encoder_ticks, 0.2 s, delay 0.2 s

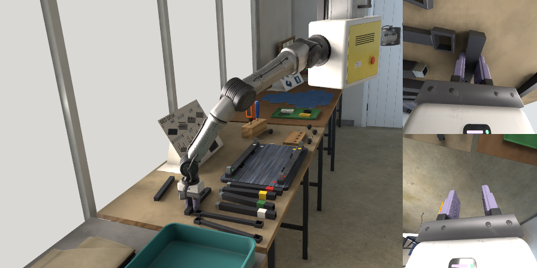R joints 18 87 -22 133 85 -90 -1, 331 -401 346, 0 0 -100, 72 -70 0, 46. L joints 15 78 -80 51 134 -35 -117, 183 769 15, 0 0 -100, 91 41 0, 21. Torso joints 468. Base. Camera -881 1548 754, 74 -59 -32, -64 -76 -8
2256,3035,1799,3567,3021,1028,2034,46,2214,2934,1140,2631,3569,1651,712,21,468,0,0,2048

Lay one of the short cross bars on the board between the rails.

2256,3037,1799,3566,3021,1030,2032,46,2253,3065,1133,2899,3345,1690,856,0,468,0,0,2048
